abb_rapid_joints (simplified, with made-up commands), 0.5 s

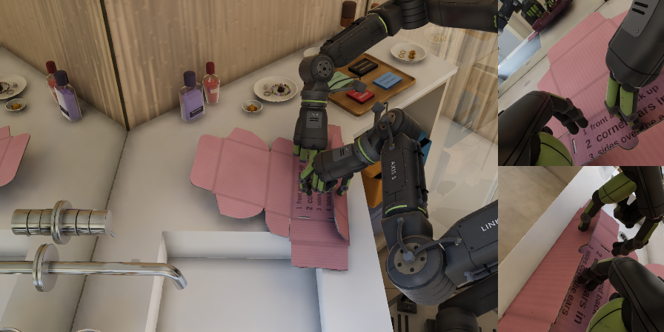R joints 71 38 -91 84 110 -53 -63, 469 -101 867, 1 1 -100, -8 100 1, 82, tips 16 -2 125, 24 96 125, 6 95 125, -10 40 66, -21 39 59. L joints 51 19 -77 112 12 -100 84, 442 14 901, 10 1 -100, -99 -12 -10, 53, tips 16 -11 125, 23 -79 126, 6 -79 126, -10 -40 67, -21 -39 60. Torso joints 469. Base. Camera 456 831 1715, 13 -72 -68, -98 -18 0
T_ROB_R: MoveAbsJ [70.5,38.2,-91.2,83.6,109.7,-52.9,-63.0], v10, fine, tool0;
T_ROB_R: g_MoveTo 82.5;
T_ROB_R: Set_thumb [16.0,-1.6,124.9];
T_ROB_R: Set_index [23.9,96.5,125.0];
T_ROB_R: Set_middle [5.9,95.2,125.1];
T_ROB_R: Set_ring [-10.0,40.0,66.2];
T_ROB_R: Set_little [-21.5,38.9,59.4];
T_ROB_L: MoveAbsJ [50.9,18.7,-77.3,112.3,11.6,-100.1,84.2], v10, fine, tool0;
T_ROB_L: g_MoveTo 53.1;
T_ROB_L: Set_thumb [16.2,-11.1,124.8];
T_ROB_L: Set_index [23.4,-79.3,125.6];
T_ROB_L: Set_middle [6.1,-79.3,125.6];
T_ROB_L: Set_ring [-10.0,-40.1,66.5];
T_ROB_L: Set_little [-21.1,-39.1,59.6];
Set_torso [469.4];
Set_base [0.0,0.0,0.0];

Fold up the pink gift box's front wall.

T_ROB_R: MoveAbsJ [69.8,37.4,-92.1,82.2,109.1,-53.1,-63.6], v20, fine, tool0;
T_ROB_R: g_MoveTo 89.2;
T_ROB_R: Set_thumb [13.2,-3.9,124.5];
T_ROB_R: Set_index [23.9,96.5,124.9];
T_ROB_R: Set_middle [6.1,103.2,127.2];
T_ROB_R: Set_ring [-9.9,40.0,65.7];
T_ROB_R: Set_little [-21.1,39.0,59.0];
T_ROB_L: MoveAbsJ [48.9,19.4,-89.5,123.8,-5.5,-105.1,88.8], v150, fine, tool0;
T_ROB_L: g_MoveTo 41.6;
T_ROB_L: Set_thumb [13.9,-22.0,123.4];
T_ROB_L: Set_index [23.4,-79.1,125.5];
T_ROB_L: Set_middle [6.0,-78.8,125.1];
T_ROB_L: Set_ring [-10.0,-40.9,66.1];
T_ROB_L: Set_little [-20.8,-39.0,59.5];
